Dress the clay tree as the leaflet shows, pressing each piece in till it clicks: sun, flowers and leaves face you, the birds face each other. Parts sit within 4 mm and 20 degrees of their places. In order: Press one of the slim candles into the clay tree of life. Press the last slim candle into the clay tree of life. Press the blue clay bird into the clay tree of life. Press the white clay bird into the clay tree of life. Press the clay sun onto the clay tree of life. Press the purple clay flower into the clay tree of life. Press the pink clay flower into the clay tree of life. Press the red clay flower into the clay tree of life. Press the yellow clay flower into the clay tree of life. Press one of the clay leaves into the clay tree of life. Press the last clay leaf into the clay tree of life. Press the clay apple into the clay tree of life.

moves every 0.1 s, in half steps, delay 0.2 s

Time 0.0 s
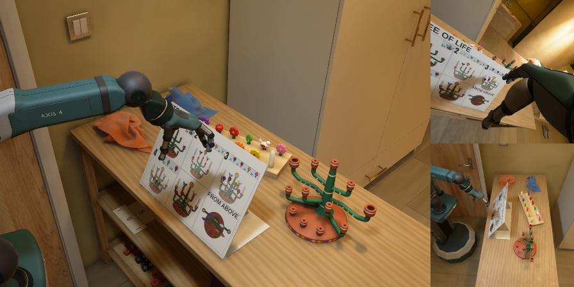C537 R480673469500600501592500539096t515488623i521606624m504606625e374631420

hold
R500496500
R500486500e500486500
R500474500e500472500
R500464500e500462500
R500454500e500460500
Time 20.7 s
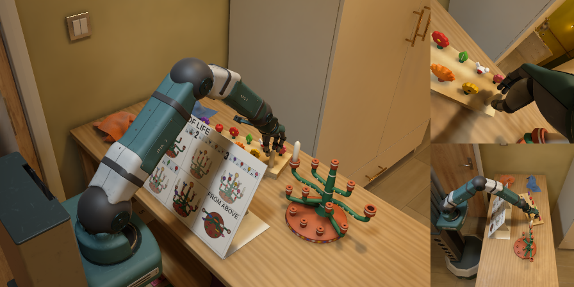C537 R547736548500600500567500575022t515527624i521564626m504564626e486627474

Rt500505500i500493499m500494499
R500500500t500505500i500493499m500494499
Rt499500500i500494500m500499500
Rt500506498i500497499m500498499
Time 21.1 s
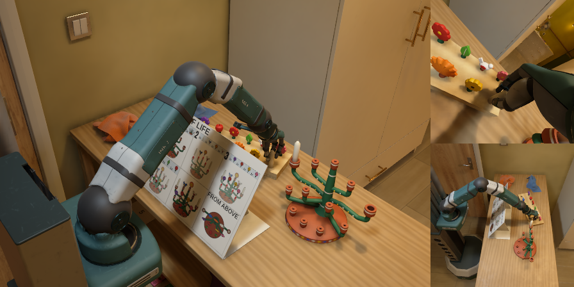C537 R547738548500600500567500575012t516530625i521556626m504558626e486628475

Rt501515495i500493496m500496497
Rt502522493i499490495m500493497
Rt501516495i499491497m500494498
Ri499491497
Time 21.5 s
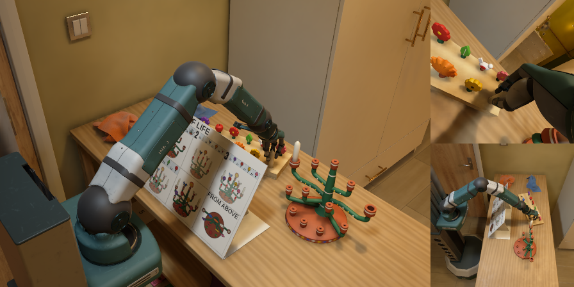C537 R547738548500600500567500575009t516533624i521555625m504558625e486628475

R500496500
R500484500m501493497
R500466500
R499444497
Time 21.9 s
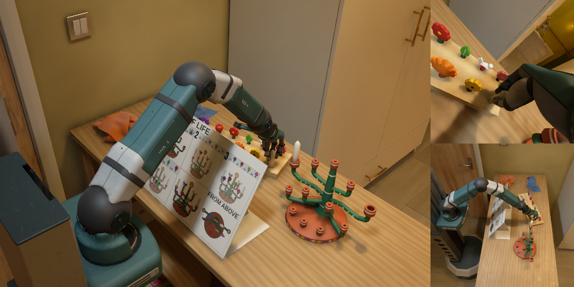C537 R548737549500600500567500575009t516533624i521555625m503558626e486628474

R499426497
R503410495
R507402493500502500500
R511398486500504500500
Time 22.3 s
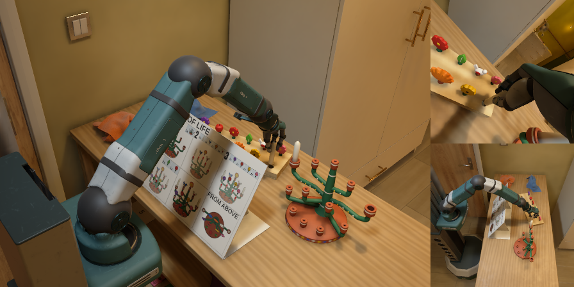C537 R548722548501600500567500575009t516533624i521555625m504558626e482620470

R517400480499504502500
R524404472499506502500
R528406466500508500500i499491496m501493496
R534412455500510500500
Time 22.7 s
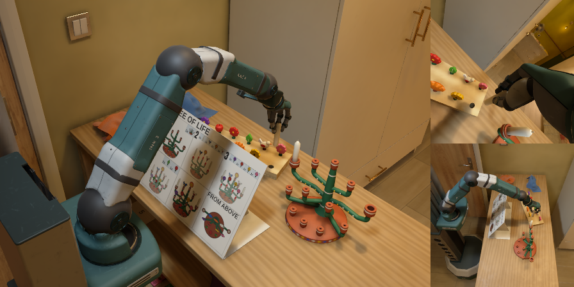C537 R551700544500600500569500572009t516533624i521555625m504558626e478612462

R540418450500510500500
R547428442497512501500m500493497
R553436436499514502500
R556448431500516500500
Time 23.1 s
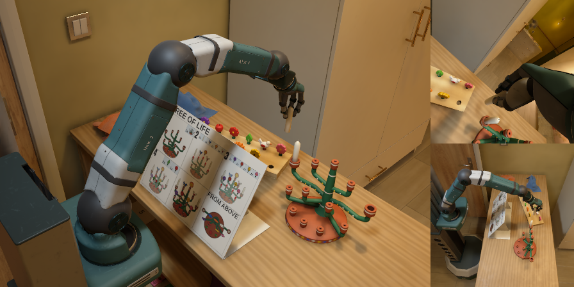C537 R559683533500600500575500566009t516533624i521554625m504558625e476607455

R562456425500516500500
R564470422498516499500
R566482419498516499500
R567494417500518500500
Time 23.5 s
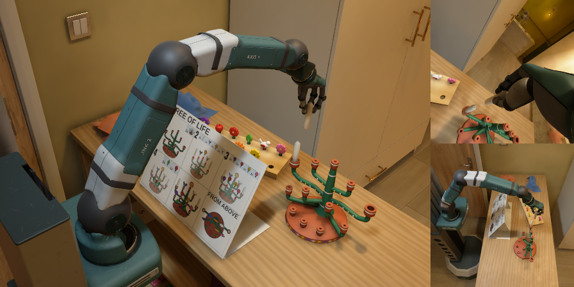C537 R571673518500600500582500557009t516533624i521554625m504558625e478606449

R568504415500518500500
R564520417499516502500
R563530419500516500500t501517495i499490496m501492497
R561540423500516500500t501515495i499491497m501493497
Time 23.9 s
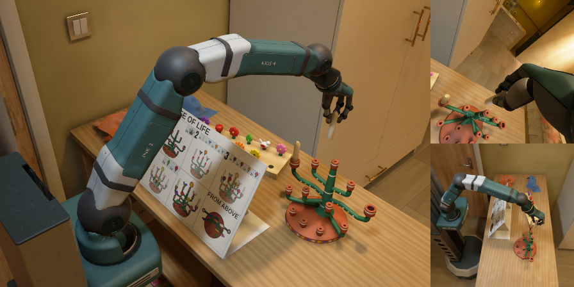C537 R583673503500600499588500547009t516533624i521554625m504558625e483608445

R559550426500514500500
R556558431498514499500
R551564435500512500500
R544566443501510498500
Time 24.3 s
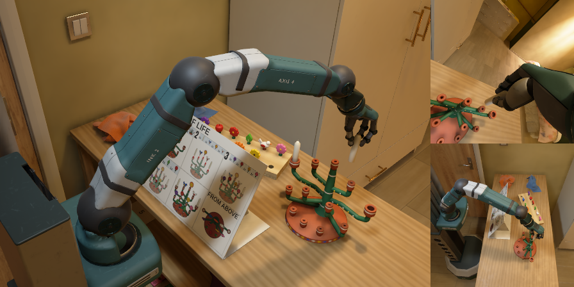C537 R596683487499600499593501536009t516533624i521555625m504558626e491612442

R536564452501508498500t501517494i500490495m500492496
R525552463500506500500t501516495i500490496
R517540475500504500500t501515496i499492497m501493497
R512528484i499492497
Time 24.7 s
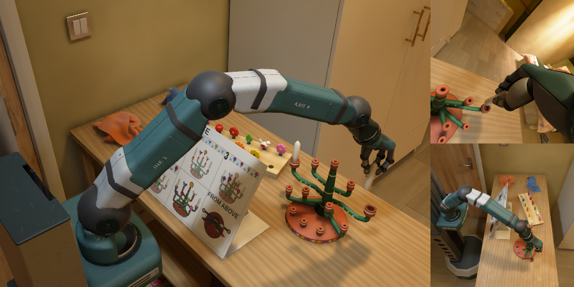C537 R605698475499600499596501529008t516533624i521554625m503558625e498618440

R508520486500502500500t501515495
R505510491
hold
hold
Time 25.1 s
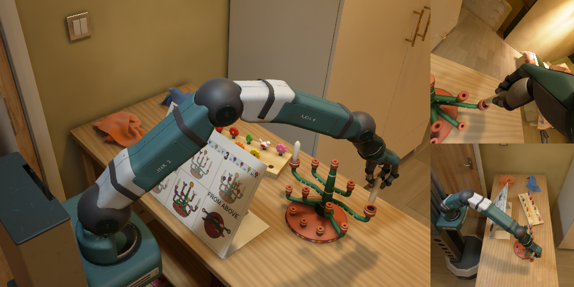C537 R607702473499600499596501527009t516533624i521554625m504558626e501620439

hold
R499506497499498497500
R498512496498496496500
R499514497
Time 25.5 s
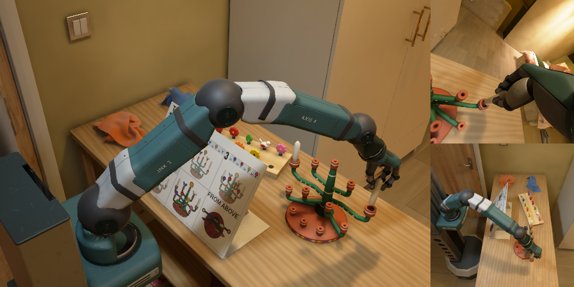C537 R607703472500600499596500528009t516533624i521554625m504558626e501620439

R500514500
R500516500
R500518500
R500520500
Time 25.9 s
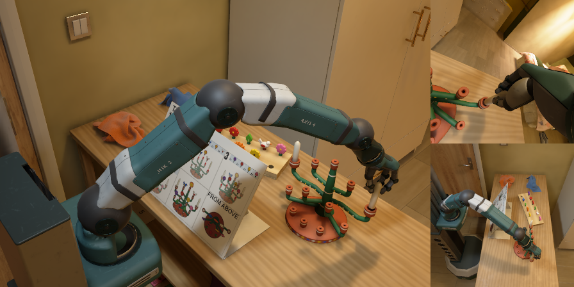C537 R607706472501600498596500529009t516533624i521554625m504558626e501621439

R500520500
R500520500
R500522500
R500520500
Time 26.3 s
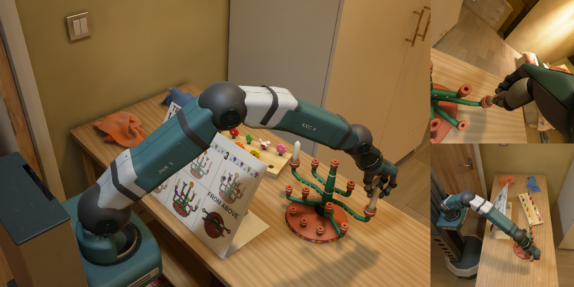C537 R607711472501600498596500529009t516533624i521554625m504558626e502622440

R498518499t501516495i499491496m500492496
R500522500t501518494i499490496m500491496
R500524500t502520493i499489495
Rt502521492
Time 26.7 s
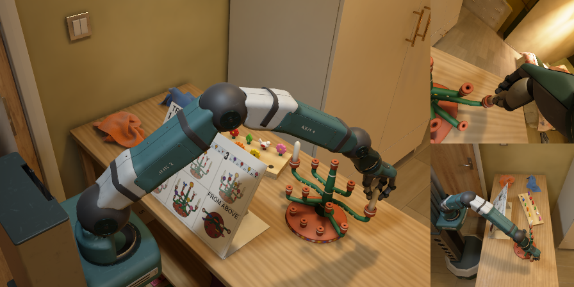C537 R607712472502600498596499529008t516533624i521554625m504557625e503623440

Ri499488495m501492497
hold
hold
hold
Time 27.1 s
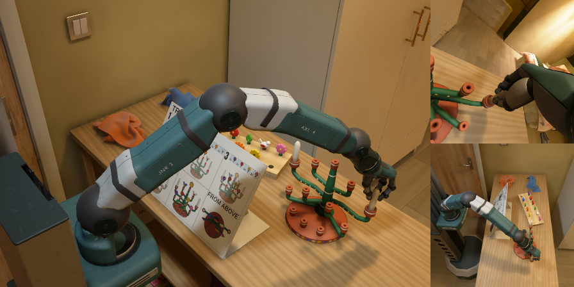C537 R607712472502600498596499529007t516533624i522553625m504558625e503623440

R500508500
R500496500
R500496500
R500496500
Rt501518494i498490496m500493497
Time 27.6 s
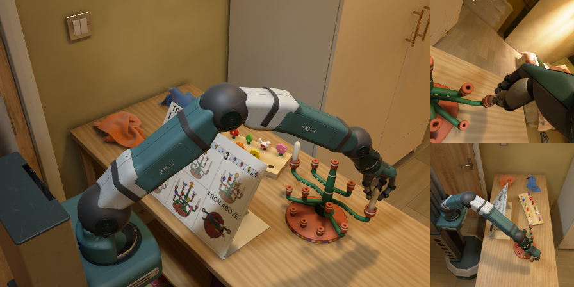C537 R607711472501600498596500529008t516533624i522553625m504558625e503623440

Rt501520493i498489495m500492496
Rt501516495i498491496m500494497
Rt500505499i499497499m500498499
R500492500t500499500i500501500m500501500
R500482500t500497500i501503500m501503500
R497468501t500496500i501505500m501505500
R489452507500498500500t499484500i501520500m500517500
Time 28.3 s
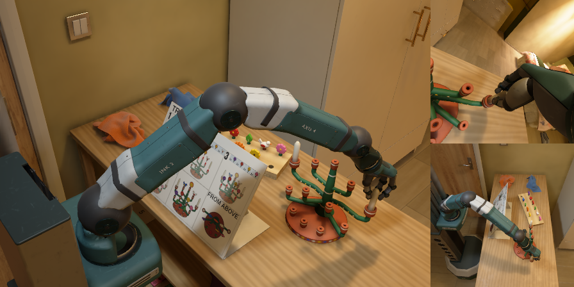C537 R607710472501600498596500529012t516530624i522555625m504560626e502622440

R479442520499496502500i499520500m500516500
R461442537501494503500t499491500
R444444553501490503500m500504500
R433454564500488504500
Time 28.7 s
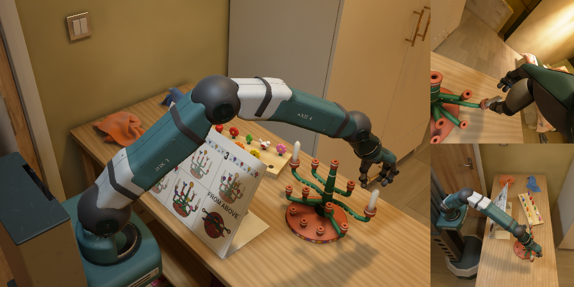C537 R601697478500600498595500532045t515516624i522576625m505577626e497616440

R431464568500486504500
R428476571500486504500
R425482574500486504500
R423486572500486504500
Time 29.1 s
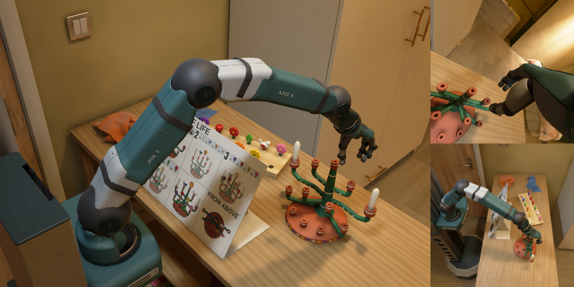C537 R588690490498600498591502541046t515516624i522577625m505577626e487609443

R425490574500484504500
R424494575500484504500
R423498577499484506500
R423502577499484506500
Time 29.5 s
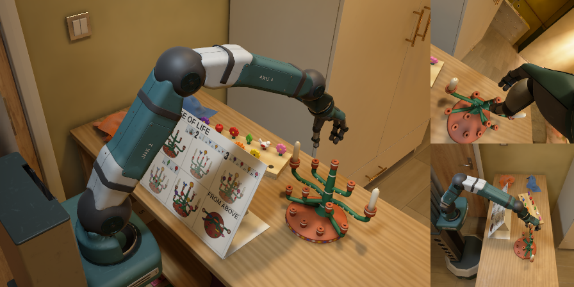C537 R572688506496600497586505551046t515517624i522577625m505577626e479606446

R424506575499486506500
R422508574500486504500
R421510576500484504500
R422514574499484506500
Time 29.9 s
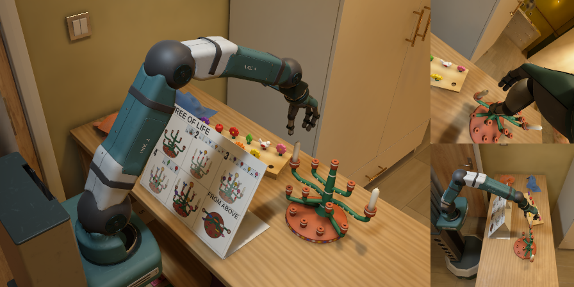C537 R556689521492600496579509561046t515517624i522577625m505577626e474605451

R424518575499484506500
R424520575500484504500
R425522574500486504500
R423526572500486504500
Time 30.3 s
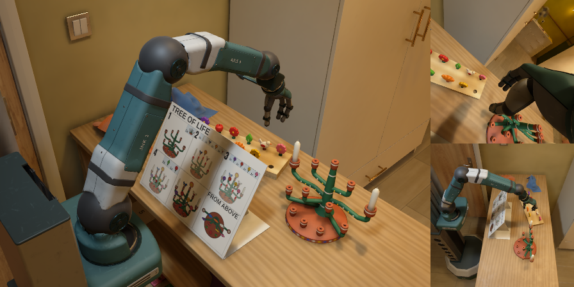C537 R540692537490599493571512570046t515517624i522577625m505577626e471606457

R426530572497486505500
R427532570498486503500
R427538570500486504500
R428540568500488504500
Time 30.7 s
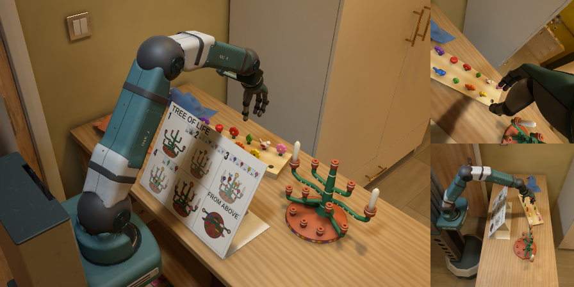C537 R525699552487599491562516577046t515517624i522577625m505577626e469609465

R429546567498488503500
R430552565498488503500
R434556563499488502500
R439560559501490503500
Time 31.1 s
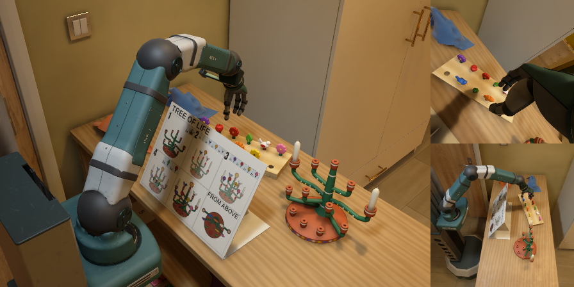C537 R508710568485598487553519582046t515517624i522577625m505577626e467616475

R442564553501490503500
R450564547499492502500
R461558537499494502500
R471546524502496501500
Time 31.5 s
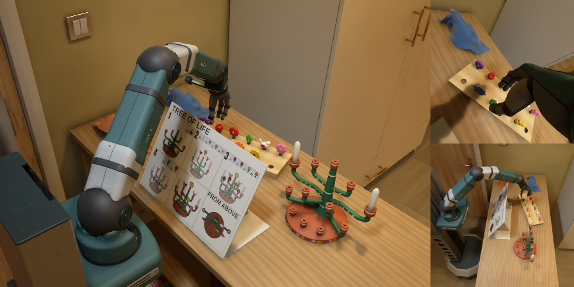C537 R497724579484598485547521586046t515517624i522577625m505577626e465626486

R481534516
R488518509500498500500
hold
R500500500
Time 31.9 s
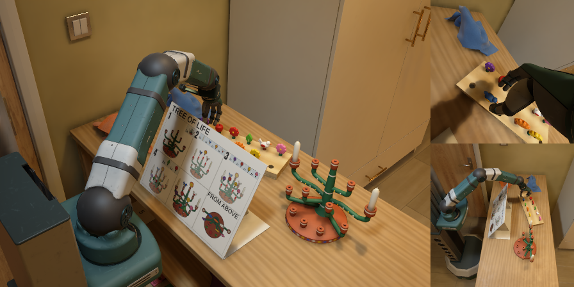C537 R493730582485598485545521587046t515517624i522577625m505577626e464631490

hold
R501506498t500507500i499496501m499494500
R500532500
R500558500t500506500i500495500m500494500
R501562503t500505500i500493500m500494500
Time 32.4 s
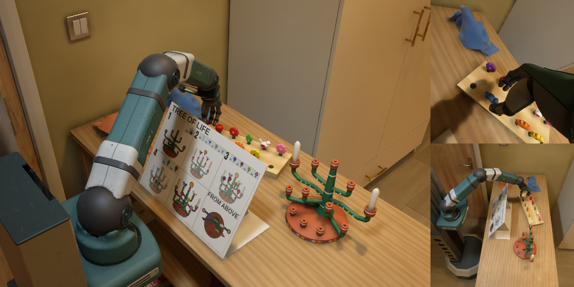C537 R494731582485598485546521587040t515520625i521575626m504574626e465632491

R500548500t500504500i500493500m500494500
R500528500t500504500i500494500m500494500
R500512500t500504500i500493500m500494500
R500504500t500505500i500494500m500494500
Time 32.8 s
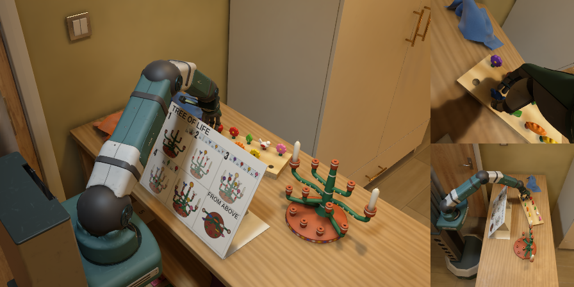C537 R493743582484598485546521587025t515526625i521566626m504566626e466638494

R501502498t500505500i500493500m500494500
Rt500501499i500498499m500499499
Rt500506498i500496498m500498498
Rt501512496i499493497m500497498
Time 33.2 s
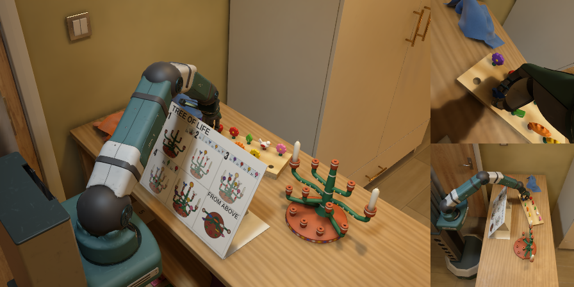C537 R494743582485598485546521587018t515528625i521561626m504561626e466638494

Rt501515496i499492497m500496498
Rt501513496
Ri500492498
R500496500
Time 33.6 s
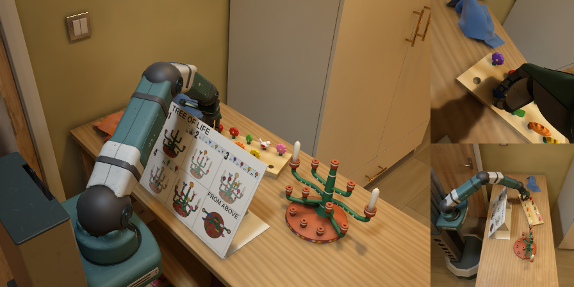C537 R494744582485598485546521587016t515530624i521560625m504561625e466638494

R500482500
R501464498
R503444495500502500500
R510430487
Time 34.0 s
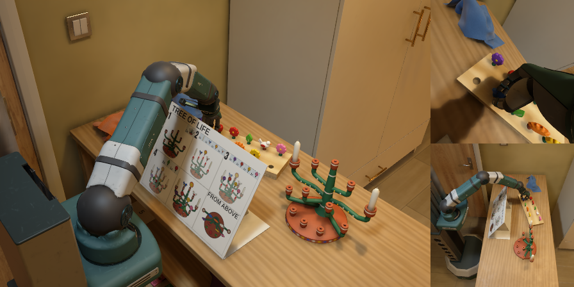C537 R494740582485598485546521587016t515530624i522561626m504561625e466636493

R527430463500506500500
R545440438498508499500
R556450427498510499500
R560456424498510499500
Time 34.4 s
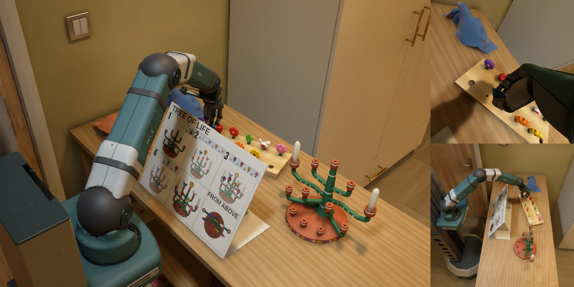C537 R499726574484598486549520585016t515530624i522561626m504561625e466625485

R563460424497510498500
R565460420497510498500
R567462421497512498500
R567462421497512498500
